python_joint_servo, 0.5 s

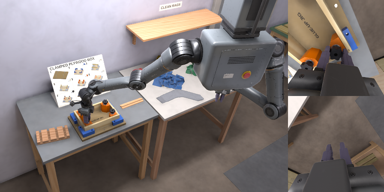R joints -32 12 -18 128 5 -94 30, 231 -180 228, 0 0 -100, -23 -97 0, 22. L joints 26 24 72 39 43 -63 136, 271 705 113, 0 0 -100, -93 37 0, 33. Torso joints 748. Base. Camera -1039 721 1420, 74 -21 -64, -21 -97 8
right.servo_j([-0.551, 0.213, -0.317, 2.232, 0.089, -1.641, 0.520])
right.gripper.move(0.022)
left.servo_j([0.462, 0.415, 1.249, 0.683, 0.748, -1.102, 2.381])
left.gripper.move(0.033)
torso.move(0.748)
base.move(0.000, 0.000, 0.000)

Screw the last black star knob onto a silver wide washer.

right.servo_j([-0.550, 0.213, -0.318, 2.233, 0.089, -1.643, 0.521])
left.servo_j([0.383, 0.393, 1.166, 0.746, 0.579, -1.194, 2.188])
left.gripper.move(0.023)
